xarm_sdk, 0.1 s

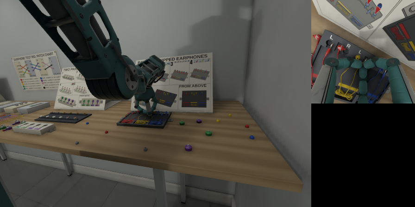R 294 452 10, 13 21 -97, 85 -53 0, 5, tips 0 -12 136, 9 5 136, -9 5 137. Base. Camera 195 -172 255, 20 93 -30, 97 -24 -10
arm.set_servo_cartesian([293.5, 452.4, 10.4, -179.8, -14.2, 57.7])
arm.set_gripper_position(29)
arm.move_thumb(0.0, -11.7, 136.2)
arm.move_index(9.1, 5.3, 136.4)
arm.move_middle(-8.8, 5.1, 136.9)
base.move(0.0, 0.0, 0.0)

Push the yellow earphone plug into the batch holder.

arm.set_servo_cartesian([293.6, 452.2, 9.4, -179.8, -14.1, 57.7])
arm.set_gripper_position(0)
arm.move_thumb(0.0, -7.4, 134.4)
arm.move_index(7.1, 2.3, 134.3)
arm.move_middle(-4.1, 1.2, 132.9)
